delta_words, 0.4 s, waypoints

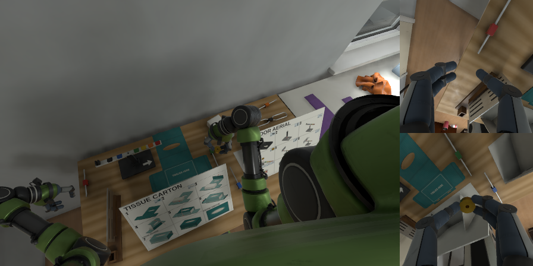R 74 699 329, -2 100 -9, 99 1 -16, 19, tips 0 -18 144, 12 17 145, -12 18 146. L -573 817 144, 0 100 0, 72 0 69, 36, tips 0 27 145, 12 -26 146, -12 -26 146. Base. Camera 1708, 0 86 50, 100 0 0

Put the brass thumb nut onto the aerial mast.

R left 177 down 38 away 26 tipaway 2 ccw 30 tipright 3 close 15t500513495i500489496m500488495 L right 0 tipaway 0 open 1t500500499i500500500m500500500 B500500500
